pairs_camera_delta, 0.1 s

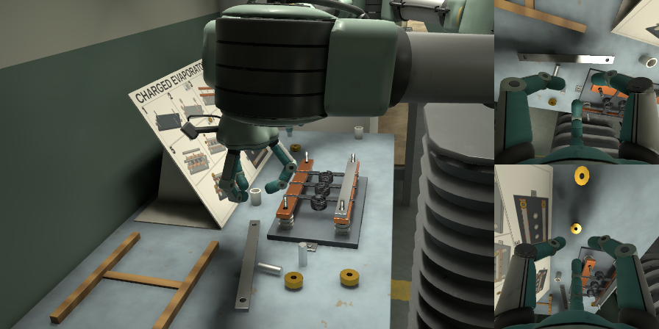R 100 -100 1038, 8 92 39, 80 18 -57, 40, tips 0 -28 147, 25 14 147, -24 14 147. L 9 48 713, 9 92 39, -44 -32 84, 43, tips 0 33 139, 23 -14 131, -24 -14 132. Base. Camera 1289, -8 -92 -39

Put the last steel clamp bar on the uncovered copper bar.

R: position x=+0 y=+0 z=+0 thumb thumb_x=+0 thumb_y=+1 thumb_z=+0 index index_x=+0 index_y=+0 index_z=+0 middle middle_x=+0 middle_y=+0 middle_z=+0 | L: position x=-3 y=+2 z=-4 rotation rx=+0.8 ry=+10.6 rz=+4.4 grip=+1 thumb thumb_x=+0 thumb_y=-3 thumb_z=-6 index index_x=+0 index_y=+0 index_z=+0 middle middle_x=+1 middle_y=+1 middle_z=+0 | base forward=+0 left=+0 turn_left=+0.0
